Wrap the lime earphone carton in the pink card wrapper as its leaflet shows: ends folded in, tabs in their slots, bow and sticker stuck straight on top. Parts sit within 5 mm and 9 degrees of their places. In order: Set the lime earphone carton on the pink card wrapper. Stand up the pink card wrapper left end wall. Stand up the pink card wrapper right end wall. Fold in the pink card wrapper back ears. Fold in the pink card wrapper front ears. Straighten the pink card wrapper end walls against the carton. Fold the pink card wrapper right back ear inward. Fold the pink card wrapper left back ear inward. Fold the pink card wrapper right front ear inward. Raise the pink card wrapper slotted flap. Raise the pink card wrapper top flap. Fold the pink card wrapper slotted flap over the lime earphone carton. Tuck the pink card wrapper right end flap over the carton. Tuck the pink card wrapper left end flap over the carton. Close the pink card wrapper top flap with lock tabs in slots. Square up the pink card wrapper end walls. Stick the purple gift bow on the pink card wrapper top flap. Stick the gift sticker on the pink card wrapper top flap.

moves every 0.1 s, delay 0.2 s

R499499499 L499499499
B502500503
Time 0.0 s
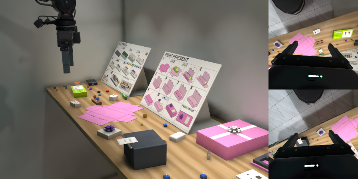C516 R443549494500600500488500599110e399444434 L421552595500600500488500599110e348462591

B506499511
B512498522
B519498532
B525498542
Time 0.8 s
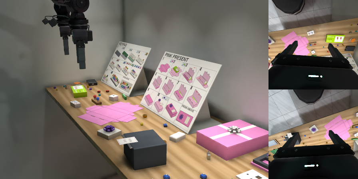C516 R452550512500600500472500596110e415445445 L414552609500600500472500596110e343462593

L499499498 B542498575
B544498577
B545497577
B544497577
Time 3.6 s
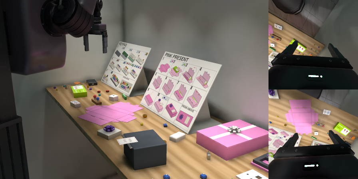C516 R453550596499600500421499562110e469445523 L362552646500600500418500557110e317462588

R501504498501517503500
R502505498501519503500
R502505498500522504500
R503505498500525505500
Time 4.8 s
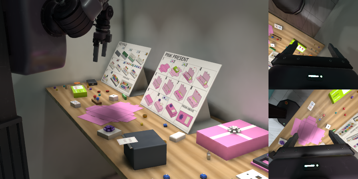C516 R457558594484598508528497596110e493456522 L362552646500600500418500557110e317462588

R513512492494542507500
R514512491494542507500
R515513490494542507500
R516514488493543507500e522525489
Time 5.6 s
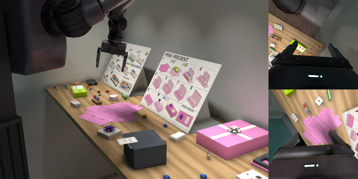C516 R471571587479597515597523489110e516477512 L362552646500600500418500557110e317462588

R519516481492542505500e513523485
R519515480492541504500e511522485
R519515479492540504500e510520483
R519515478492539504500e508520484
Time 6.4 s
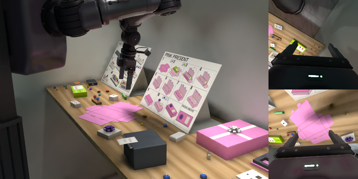C516 R488584571485598513523517404110e525493498 L362552646500600500418500557110e317462588

R514512478494529501500e503512485
R513511478495527500500e502511486
R512509480495525500500e501509489
R511508481496522500500e501507488
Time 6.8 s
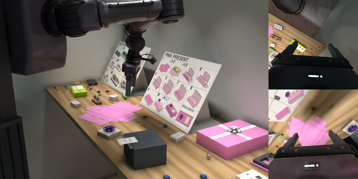C516 R496591561490599509472506404110e528501488 L362552646500600500418500557110e317462588

R509507483496519499500e501509490
R508505485497516499500e500507492
R506504487497513499500
R505503490498510499500
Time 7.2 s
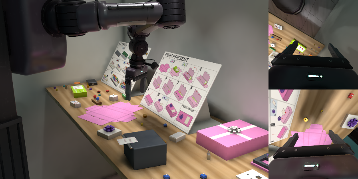C516 R500594555493600506447502416110e528503484 L362552645500600500418500557110e317462588

R503503492499507500500
R502501495499504500500
hold
hold
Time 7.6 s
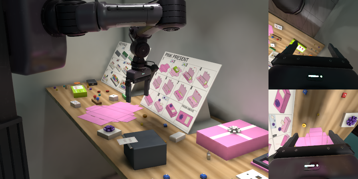C516 R502595551494600505435500424110e528505481 L362552646500600500418500557110e317462588

hold
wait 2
R499499498
hold
R500499498
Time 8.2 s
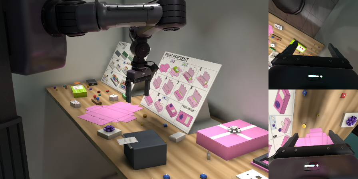C516 R502595551495600504435500424110e528505481 L362552646500600500418500557110e317462588

hold
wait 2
L498499500500499500500
L495500501500497499500
L492501502501495498500
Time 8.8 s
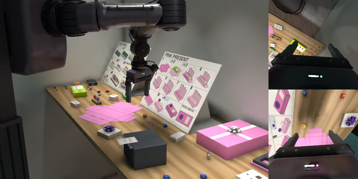C516 R502595551495600504435500424110e528505481 L362552646500600500418500557110e317462588

L488502504501492498500
L484504504501489497500
L482505505501488496500
L481508505500486495500
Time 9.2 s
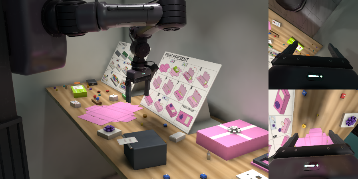C516 R502595551495600504435500424110e528505481 L357553648503600501411502546110e312465587

L480512504500485495500
L481516503499484495500
L483519502498483495500e485525500
L486524501497482494500e485530501
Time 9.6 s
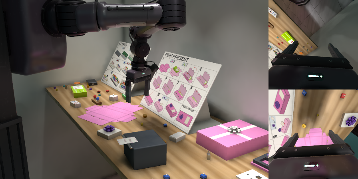C516 R502595551495600504435500424110e528505481 L349557649510599503404509528110e306471584

L491528499496483494500e487534503
L497531497495484495500e490535505
L504533496494485495500e494534507
L510534495494487496500e498536510
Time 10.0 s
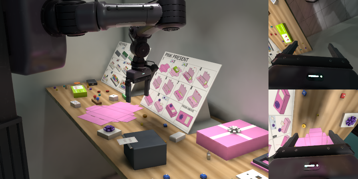C516 R502595551495600504435500424110e528505481 L344569650519598501402519501110e299483584

L516534494493489497500e502536513
L522533494493491498500e507534517
L527531495494492499500e511531518
L531526496495494501500e514529519
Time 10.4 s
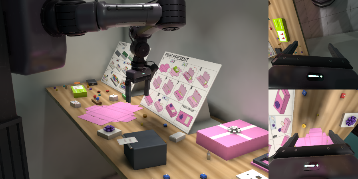C516 R502595551495600504435500424110e528505481 L349585649525597495405524480110e298498587

L531523496496496502500
L532518498497497503500e522522522
L530515500498498505500e525510523
L528509504500499506500e527504523
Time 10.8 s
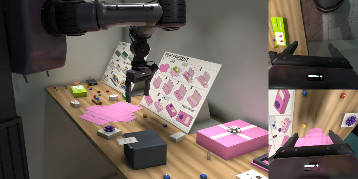C516 R502595551495600504435500424110e528504481 L363597648525596489407521470110e304511595

L525506505501499506500e526502520
L522503505502500506500e525500518
L518499507504500507500e523497515
L515497509505500507500e522495513
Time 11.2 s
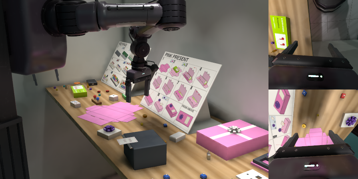C516 R502595551495600504435500424110e528505481 L375601651516598489406512468110e314513605

L512495509504500506500e522494513
L509495509504500506500e520493511
L507494509505500505500e516493509
L505494507504500504500e514494507
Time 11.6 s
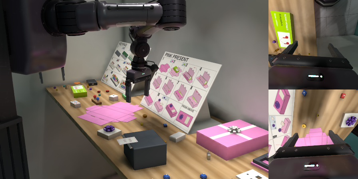C516 R502595551495600504435500424110e528504481 L381600655506600494405504469110e323511611

L503495505503499503500e511496505
L502496503
L500498501501500501500
hold
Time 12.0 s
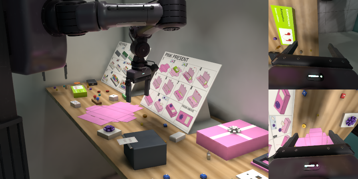C516 R502595551495600504435500424110e528504481 L383598659500600499405500468110e328508614

L500499499
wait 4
L500498498
hold
L499499498
hold
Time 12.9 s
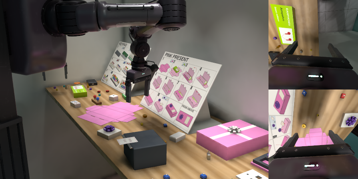C516 R502595551495600504435500424110e528504481 L383598659500600500405500468110e328508614

hold
L513499499
L527499500
L537499500
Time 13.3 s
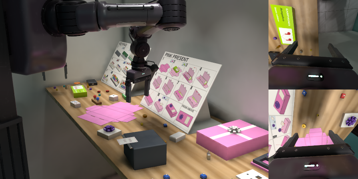C516 R502595551495600504435500424110e528504481 L383598659500600500405500468110e328508614

L542499500
L544499500
L542499500e541500506
L535499499e536499503
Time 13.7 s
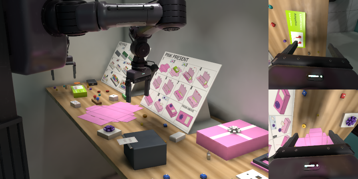C516 R502595551495600504435500424110e528504481 L398598660500600500405500468110e340509619

L525498500501500499500
L513499499
L504501499
hold
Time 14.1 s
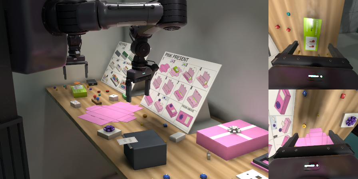C516 R502595550494600504435500424110e528504481 L414598661500600500405500468110e355509621

hold
hold
L500512498500500500497
L500527498
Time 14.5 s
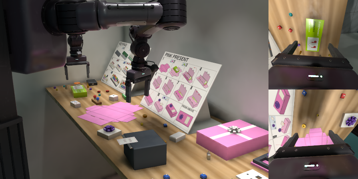C516 R502595551495600504435500424110e528504481 L415598661500600500405500468110e356509621

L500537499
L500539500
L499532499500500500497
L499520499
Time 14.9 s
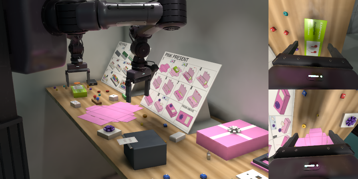C516 R502595551495600504435500424110e528504481 L415610661500600500405500468107e358514621

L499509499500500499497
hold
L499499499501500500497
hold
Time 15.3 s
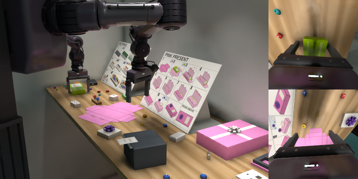C516 R502595551495600504435500424110e528504481 L415619661500600500405500468101e361519620

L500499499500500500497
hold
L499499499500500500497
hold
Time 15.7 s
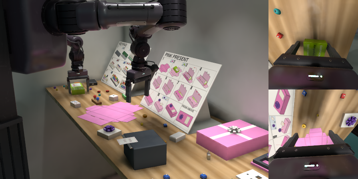C516 R502595551495600504435500424110e528504481 L415618661500600500405500468095e361520620

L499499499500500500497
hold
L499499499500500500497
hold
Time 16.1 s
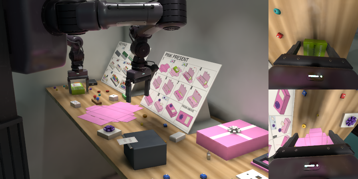C516 R502595551495600504435500424110e528504481 L415618661500600500405500468089e361520620

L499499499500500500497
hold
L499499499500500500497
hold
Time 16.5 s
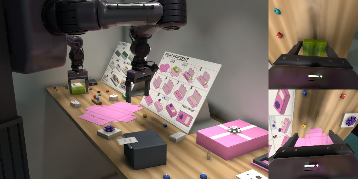C516 R502595551495600504435500424110e528504481 L415618661500600500405500468083e361520620

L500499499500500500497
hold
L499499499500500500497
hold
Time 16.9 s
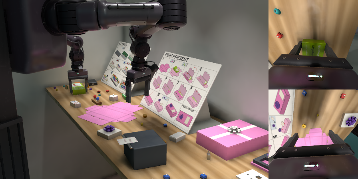C516 R502595551495600504435500424110e528504481 L415618661500600500405500468077e361520620

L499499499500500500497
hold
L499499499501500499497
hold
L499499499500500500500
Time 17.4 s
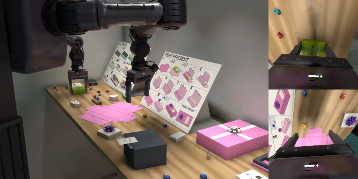C516 R502595551495600504435500424110e528504481 L415618661500600500405500469074e361520620

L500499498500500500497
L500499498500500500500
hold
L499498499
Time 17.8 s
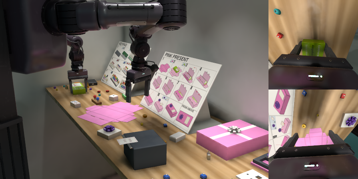C516 R502595551495600504435500424110e528504481 L415618661500600500405500468074e360519620

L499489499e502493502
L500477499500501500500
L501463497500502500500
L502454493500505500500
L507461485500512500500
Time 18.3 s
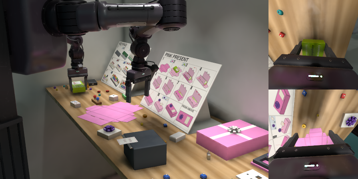C516 R502595551495600504435500424110e528504481 L415614661500600500405500469074e359516621

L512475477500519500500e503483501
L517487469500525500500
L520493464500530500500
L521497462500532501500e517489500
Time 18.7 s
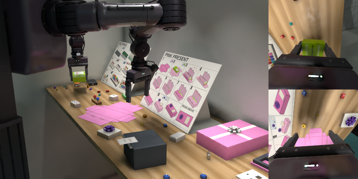C516 R502595550495600504435500424110e528504481 L419598655501600500401501486074e356509621

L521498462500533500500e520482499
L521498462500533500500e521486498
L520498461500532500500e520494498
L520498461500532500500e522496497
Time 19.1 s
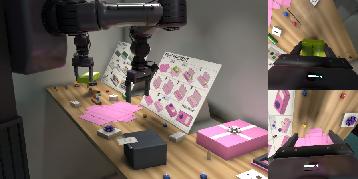C516 R502595551495600504435500424110e528504481 L429596640500600500406500534074e361503621

L521498462500532500500
L521498462500532500500
L521497462500532499500
L521498462500532499500
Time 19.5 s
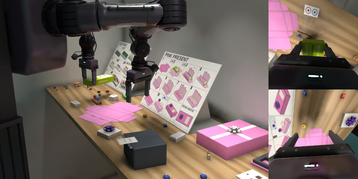C516 R502595550495600504435500424110e528505481 L439596623500600500434500575074e370500620

L521498462500532500500e531495490
L521498462500532500500e532493488
L520498462500532500500e530494487
L520498462500532500500e530495485
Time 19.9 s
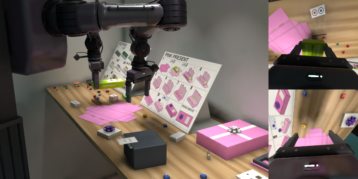C516 R502595550495600504435500424110e528504481 L450595607500600500478500598074e382498618

L520497463500532499500e530495483
L520497463499532499500
L519498464499531500500
L516499470500525500500
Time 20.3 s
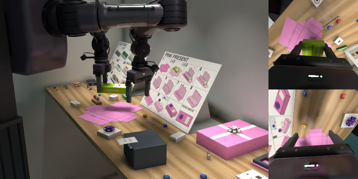C516 R502595550494600504435500424110e528505481 L460595590500600500528500596074e396495612

L511498478500518499500
L505498488500510499500
L501499496500504499500
hold
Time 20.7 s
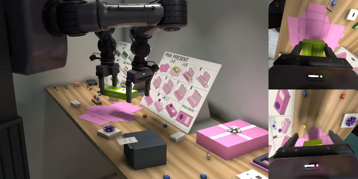C516 R503595550494600504435500424110e528504481 L468594578499600500563501578074e406494605

hold
hold
hold
hold
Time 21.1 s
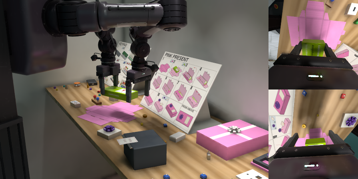C516 R502595550495600504435500424110e528504481 L469594577500600500565500576074e407494604

hold
L497499501
hold
hold
hold
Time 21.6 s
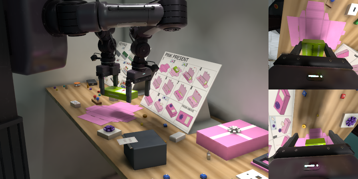C516 R502595550494600504435500424110e528504481 L468594577500600500565500576074e407494604

R498499500500501500467 L492506506500501500500
R498499500500501500460 L484513513
R498499500500500500460 L479518518500501500500e486506512
R498498501500500499460 L476520520e485506512
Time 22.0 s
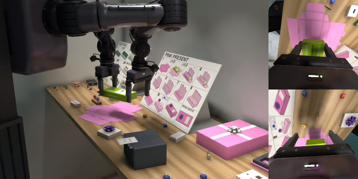C516 R502595550494600504434500425110e528504481 L466596579500600500566500575074e406495605

R498498500501500499460 L480518518500501500500e486506511
R499499500501500500460 L484513513
R499500499500500500460 L491506507500501499500
R499499499500500500460 L496502502
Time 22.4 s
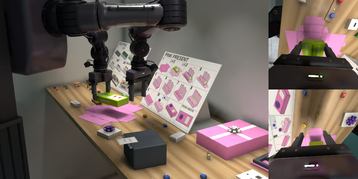C516 R502595551495600505434501425070e528504481 L457605586499600500567501574074e399497610

R499499499500500500460
R499499500500500500460
R499499500500500500472
hold
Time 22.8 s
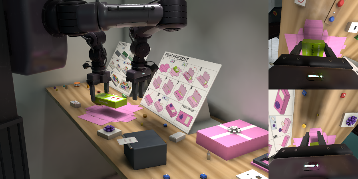C516 R502595551495600505434500425021e528505480 L456606588500600500568500574074e397498611

hold
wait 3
R497499500
hold
hold
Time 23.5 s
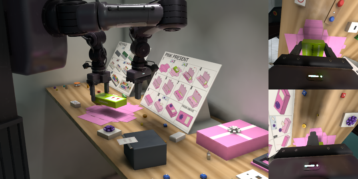C516 R502595551495600505434500425000e528505480 L456606588500600500568500574074e397498611

hold
R495505500 L499508499
R491511499 L499518499
R488517499 L499524499
R485520499 L499523500500501500500
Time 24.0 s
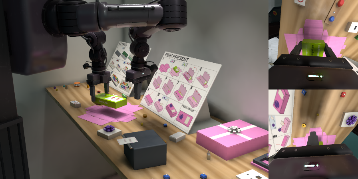C516 R501596551495600505434500425000e528505481 L456607587500600500568500574074e397499611

R486518499 L498517500
R489513499 L498510500500500500515
R494506499 L499504500
L499501499
